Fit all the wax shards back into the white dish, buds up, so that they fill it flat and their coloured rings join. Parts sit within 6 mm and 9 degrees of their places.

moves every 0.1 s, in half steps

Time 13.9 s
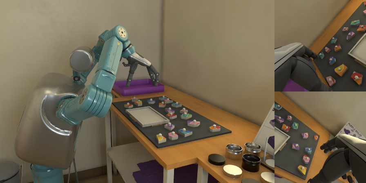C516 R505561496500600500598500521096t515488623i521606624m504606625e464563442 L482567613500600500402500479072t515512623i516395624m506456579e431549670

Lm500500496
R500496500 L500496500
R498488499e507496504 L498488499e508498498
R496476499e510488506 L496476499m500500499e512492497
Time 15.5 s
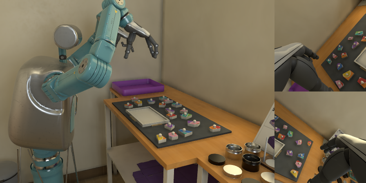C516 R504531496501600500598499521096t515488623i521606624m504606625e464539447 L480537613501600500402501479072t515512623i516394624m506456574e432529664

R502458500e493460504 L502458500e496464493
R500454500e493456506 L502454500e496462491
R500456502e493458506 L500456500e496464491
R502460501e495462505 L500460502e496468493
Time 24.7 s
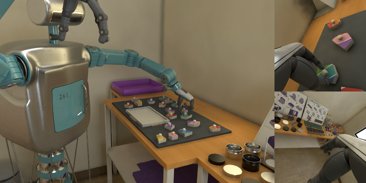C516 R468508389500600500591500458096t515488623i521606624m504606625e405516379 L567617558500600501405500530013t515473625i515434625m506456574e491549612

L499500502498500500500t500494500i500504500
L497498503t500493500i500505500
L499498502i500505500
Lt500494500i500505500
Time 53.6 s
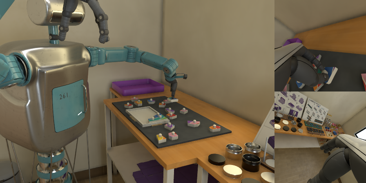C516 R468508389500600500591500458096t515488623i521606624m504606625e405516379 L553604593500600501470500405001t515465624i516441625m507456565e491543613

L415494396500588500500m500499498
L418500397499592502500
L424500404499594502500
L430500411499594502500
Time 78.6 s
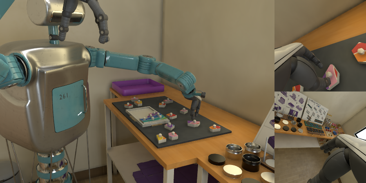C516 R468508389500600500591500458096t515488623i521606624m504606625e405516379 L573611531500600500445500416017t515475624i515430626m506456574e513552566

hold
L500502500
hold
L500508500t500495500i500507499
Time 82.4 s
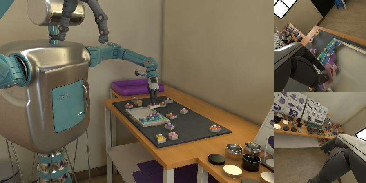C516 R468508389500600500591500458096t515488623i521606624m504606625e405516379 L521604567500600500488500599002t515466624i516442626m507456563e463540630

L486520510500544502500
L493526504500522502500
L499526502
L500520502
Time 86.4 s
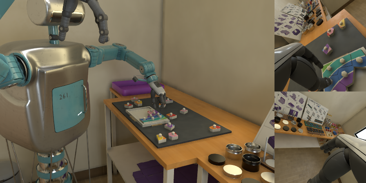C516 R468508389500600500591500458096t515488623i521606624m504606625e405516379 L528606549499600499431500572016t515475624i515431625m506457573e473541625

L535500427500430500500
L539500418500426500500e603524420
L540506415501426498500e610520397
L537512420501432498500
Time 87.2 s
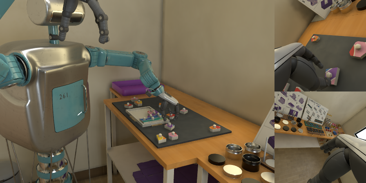C516 R468508389500600500591500458096t515488623i521606624m504606625e405516379 L540612523500600501400500505016t515475624i515431625m506457574e503550596

hold
hold
hold
L500512502498500500500t500495500i500504500
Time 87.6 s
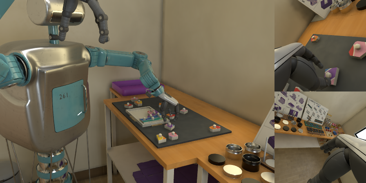C516 R468508389500600500591500458096t515488623i521606624m504606625e405516379 L540612523500600501400500505016t515475624i515431625m506457574e503550596

L500522502
L500524502t500495500i500504500
L500516500t500496500i500504500
Lt500496500i500504500
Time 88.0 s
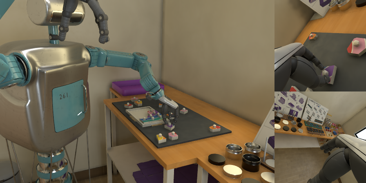C516 R468508389500600500591500458096t515488623i521606624m504606625e405516379 L540616524500600500400500505008t516469624i516436625m506457574e503552596

Lt500496500i500504500
Lt499496500i500505500
Lt499496500i500505500
Lt500495500i500503500
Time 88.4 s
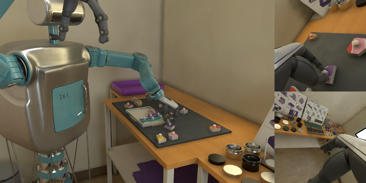C516 R468508389500600500591500458096t515488623i521606624m504606625e405516379 L540616524500600500400500505002t515466625i516440626m506457574e503552596

Lt500497499i500503499
L498502500t501493497i501507497m500500497
L500500500t501493497i501508497
L500494500t501491497i501508497m500500497
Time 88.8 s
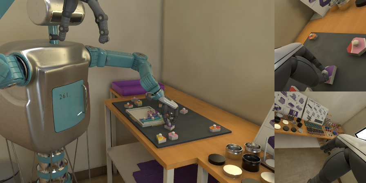C516 R468508389500600500591500458096t515488623i521606624m504606625e405516379 L540616524500600500400500505001t515465624i516441625m506456572e503552596

L500486500i501508498m500500497
L500476500m500500497
L498468500m500500497
L491462506500508500500
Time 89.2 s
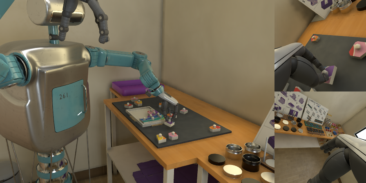C516 R468508389500600500591500458096t515488623i521606624m504606625e405516379 L540611524500600500400500506001t515465624i516441625m506456568e503551597

L480460518500520500500m500500497
L458462536500540500500
L435470552500562500500m500500497
L416482567500580500500
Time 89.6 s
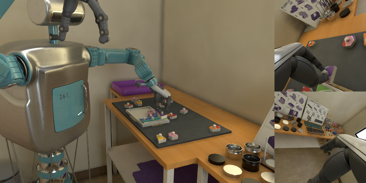C516 R468508389500600500591500458096t515488623i521606624m504606625e405516379 L529604532500600500408500539001t515465624i516441625m506456565e493546610

L407494573500588502500m500500497
L411504570499584502500
L423508561498574500500
L447514543498554500500
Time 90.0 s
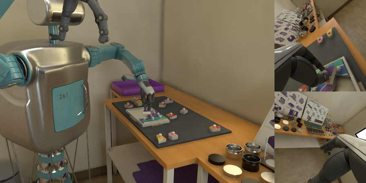C516 R468508389500600500591500458096t515488623i521606624m504606625e405516379 L512604546501600500443500582001t515465624i516441625m506456563e468540627

L468520527500534500500e463498516
L485526512500516502500
L495526505
L498520500
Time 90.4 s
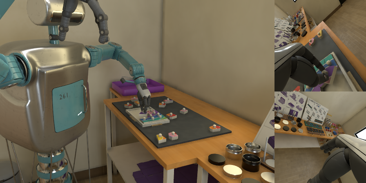C516 R468508389500600500591500458096t515488623i521606624m504606625e405516379 L509609548500600500452500588001t515465624i516441625m506456563e464539629

hold
hold
hold
L502502500498498500500
L502504501496494501500
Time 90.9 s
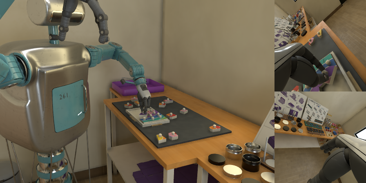C516 R468508389500600500591500458096t515488623i521606624m504606625e405516379 L509610548500600499451501587001t515465624i516441625m506456563e464540629

L502506501494494501500
L502510501
L502512500
L500510500
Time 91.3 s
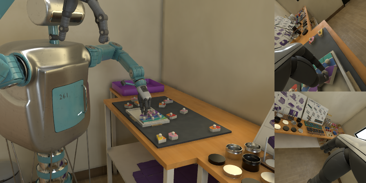C516 R468508389500600500591500458096t515488623i521606624m504606625e405516379 L510612548499600497449502586001t515465624i516441625m506456563e464540629

L500510500
L501510498
L501510496
L501510498
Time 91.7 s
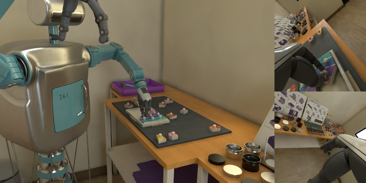C516 R468508389500600500591500458096t515488623i521606624m504606625e405516379 L510614547499600497449502586001t515465624i516441625m506456563e466540629

L502508500
L500504500
hold
hold
L500500500500498498500t501493498i501506498m500499500
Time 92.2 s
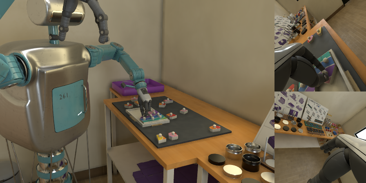C516 R468508389500600500591500458096t515488623i521606624m504606625e405516379 L510615547499600497449502586001t515465624i516441625m506456563e466540628

Lt500497499i500502499
L500500500500498500500t500501500i500499500m500501500
Li500499500m500501500
Lt500502500i500499500
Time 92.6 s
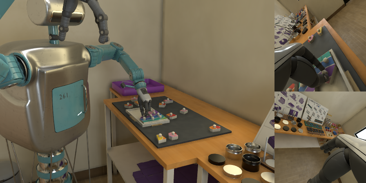C516 R468508389500600500591500458096t515488623i521606624m504606625e405516379 L510615547500600497448503585003t515466624i516440626m506456563e466540628

L500496500t500502500i499498500
L500492500t500505500i499495500m500500501
L501486498t500508500i499492500m500501505
L505478488500498500500i500494500m500501504
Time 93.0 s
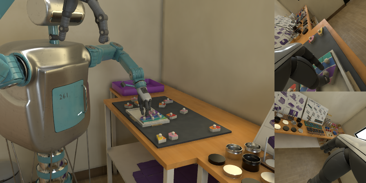C516 R468508389500600500591500458096t515488623i521606624m504606625e405516379 L510613547500600497448503585010t515471624i515435626m506456565e466540629

L514470476502494500500m500500508
L534468446502482500500
L549470419502470501500
L564480397502462501500m500500502
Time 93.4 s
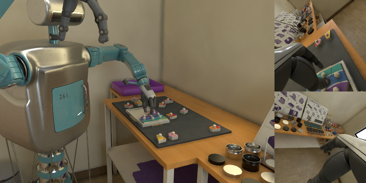C516 R468508389500600500591500458096t515488623i521606624m504606625e405516379 L516607537499600498438501579016t515475624i515431626m506457572e477542623

L571492385502458500500m500500502
L572498378501456498500e621522378
L570502381501456498500e605518363
L567506390501458498500e582516369
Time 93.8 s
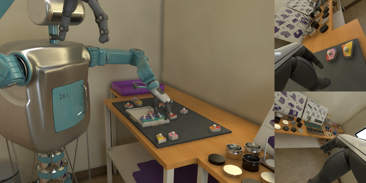C516 R468508389500600500591500458096t515488623i521606624m504606625e405515379 L531606513500600500417500556016t515475624i515431626m506457574e501547599

L558516403500464500500
L542526431500474498500
L523532461500484498500
L511524487
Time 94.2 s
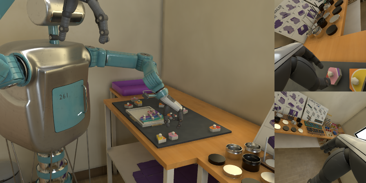C516 R468508389500600500591500458096t515488623i521606624m504606625e405516379 L540610497500600500408500539016t515475624i515431626m506457574e510551580

L503510497
hold
hold
L499514502500500502500t501495500i500506500
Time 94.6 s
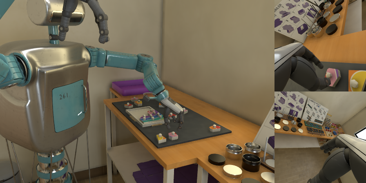C516 R468508389500600500591500458096t515488623i521606624m504606625e405516379 L541612497501600500408501538016t515475624i515431626m506457574e510552579

L498526500
L500526500i500506500
L500518500t500496500i500506500
Li501506500
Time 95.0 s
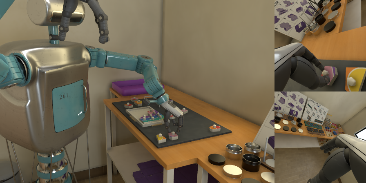C516 R468508389500600500591500458096t515488623i521606624m504606625e405516379 L541616497500600500408500538007t515470624i515438626m506457574e510554579

Lt500497500i501507500
Lt500496500i501507500
Lt500499500i500503499
Lt500495498i501506497m500500499
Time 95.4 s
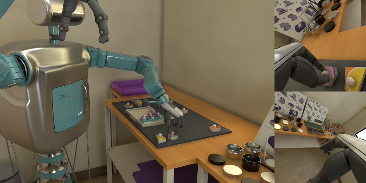C516 R468508389500600500591500458096t515488623i521606624m504606625e405516379 L540616497500600500408500538003t515468625i516443627m506457574e510554579

Lt500492497i501508496m500500497
hold
Lt501491498i501508498m500500497
L500494500m500500497
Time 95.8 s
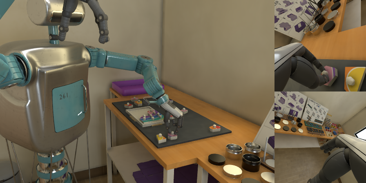C516 R468508389500600500591500458096t515488623i521606624m504606625e405516379 L540616497500600500408500538002t515468624i516444625m506457571e510554579

L500488500t501492498m500500497
L500476500
L500466502m500500497
L497460511500494500500
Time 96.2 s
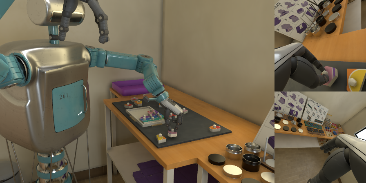C516 R468508389500600500591500458096t515488623i521606624m504606625e405516379 L540612497500600500408500538002t515467624i516444626m506456568e510553579

L489460523500484500500e499476513
L476464552502464500500m500500497
L462468578502446501500
L451480599500432502500
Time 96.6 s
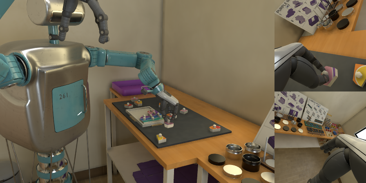C516 R468508389500600500591500458096t515488623i521606624m504606625e405516379 L536604507500600500401500516002t515467624i516444626m506456564e509549584

L446492611500424500500m500499498
L444500618502420500500e481502540
L444502618502418500500e481502538
L444500618502418500500e479490540
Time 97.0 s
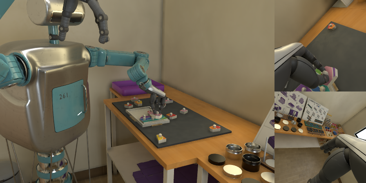C516 R468508389500600500591500458096t515488623i521606624m504606625e405516379 L524603531500600500408500461003t515467624i516444626m506455563e504549594

L445500615502420501500e478476543
L449502608502426501500e476468541
L454508594502434501500e474472544
L467516566502452501500e479490532
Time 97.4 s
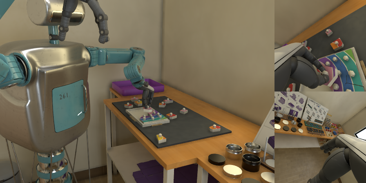C516 R468508389500600500591500458096t515488623i521606624m504606625e405516379 L513604553500600500440500420003t515467624i516444626m506455563e499544603

L481522540502472501500e487502516
L492526518500488502500e493508506
L497526505e499508502
L498518500e502504493
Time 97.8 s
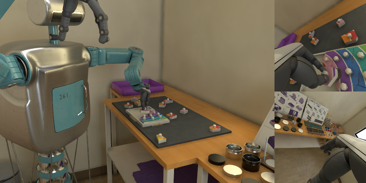C516 R468508389500600500591500458096t515488623i521606624m504606625e405516379 L511609558499600500451500413003t515467624i516444626m506455563e497545606

Le501502498
hold
hold
L500500500502498500500
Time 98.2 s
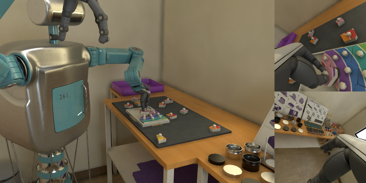C516 R468508389500600500591500458096t515488623i521606624m504606625e405516379 L511610558499600500451500413003t515467624i516444626m506455563e497545605

L502500501502490500500
L502502501501482498500t502492498
L502504501501486498500
L500506500503494497500
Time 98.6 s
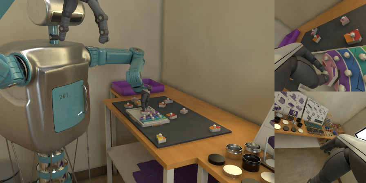C516 R468508389500600500591500458096t515488623i521606624m504606625e405516379 L511610558501600502459502409003t515467624i516444626m506455563e498546604

L500508500
L500510500
L500510500
L500510500
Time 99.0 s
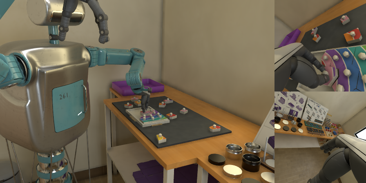C516 R468508389500600500591500458096t515488623i521606624m504606625e405516379 L511612558501600503459503409003t516467624i516444626m506455563e499547603

L501510498
L503512497
L504510499
L504508499
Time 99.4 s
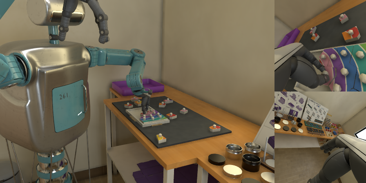C516 R468508389500600500591500458096t515488623i521606624m504606625e405516379 L512614558501600503459503409003t516467624i516444626m506455563e499548602

hold
hold
L500500500
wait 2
L500500500500502500500t501496499i501504499
Lt499500500i500501500
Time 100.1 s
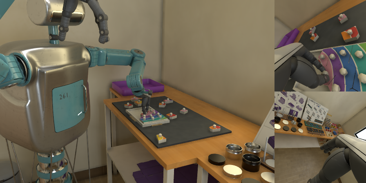C516 R468508389500600500591500458096t515488623i521606624m504606625e405516379 L512615558501600503458503409003t515468624i516443626m506455563e500548602

Lt500501500i500499500
Lt500502500i500499500
Lt501502500i500498500
L500496500t500503500i499497500
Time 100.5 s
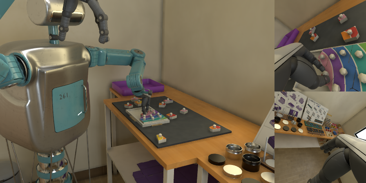C516 R468508389500600500591500458096t515488623i521606624m504606625e405516379 L512615558501600503458503409007t516470624i516441626m506455563e499548602

L500492500t500508500i499489499m500501504
L500486502t500506500
L506478509500502500500t500503500m500501508
L516470521500506500500
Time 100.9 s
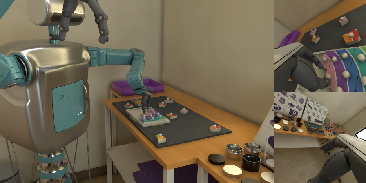C516 R468508389500600500591500458096t515488623i521606624m504606625e405516379 L513611559501600503457503410017t515476624i515431625m507457569e499547603

L534468545500514502500t500499500m500499504
L551470569499522502500m500500502
L562482589499530502500m500500502
L567494600498534500500m500500502
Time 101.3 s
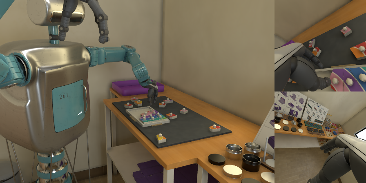C516 R468508389500600500591500458096t515488623i521606624m504606625e405516379 L524606574500600502442501418017t515475624i515431625m507457572e486543617

L568500604500536500500m500500502
L567500607500536500500
L565500609500536500500e420496541
L562500612498534499500e431502530
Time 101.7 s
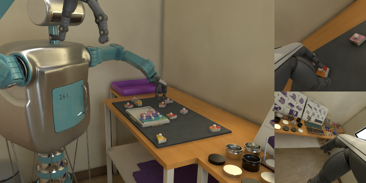C516 R468509389500600500591500458096t515488623i521606624m504606625e405516379 L537606597499600501424500435017t515475624i515431625m507457574e467541628

L560500613498534499500e445502520
L558502611498536499500e464500511
L552508604500534500500e483498504
L544516590500528498500e498498500
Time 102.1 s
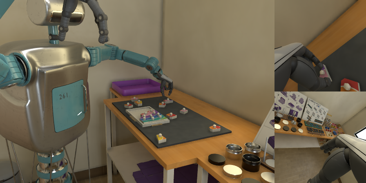C516 R468509389500600500591500458096t515488623i521606624m504606625e405516379 L549607619499600500411499455017t515475624i515431625m507457574e459541631

L531526562500520498500e506500499
L518530537500512498500e512502497
L508522516e510502498
hold
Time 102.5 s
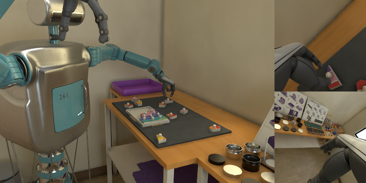C516 R468508389500600500591500458096t515488623i521606624m504606625e405516379 L552612626500600500407500462017t515475624i515431625m507457574e461541630

L500502500
hold
hold
L500512498t500495500i500505500
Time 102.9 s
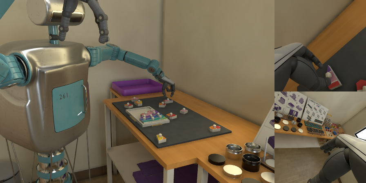C516 R468508389500600500591500458096t515488623i521606624m504606625e405516379 L552612626500600500407500462016t515475624i515431625m507457574e461541630

L500522498500500502500
L500524498t500495500i500505500
L498516500t500496500i501505500
Lt500496500i501505500
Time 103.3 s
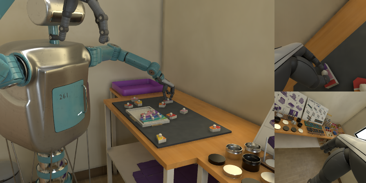C516 R468508389500600500591500458096t515488623i521606624m504606625e405516379 L552616626499600500407499462007t516469624i516437626m507457574e462542630

L500502500t499496500i500505500
Lt499496500i500505500
Lt500496500i500505500
Lt500498499i500503499
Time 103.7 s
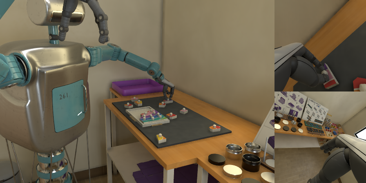C516 R468508389500600500591500458096t515488623i521606624m504606625e405516379 L552616626499600500407499462002t515467625i516441626m507457574e462542630

Lt501494498i501506498m500500498
Lt501492497i501508497m500500497
Lm500500497
L500494500t501492498m500500497
L500486500m500500497
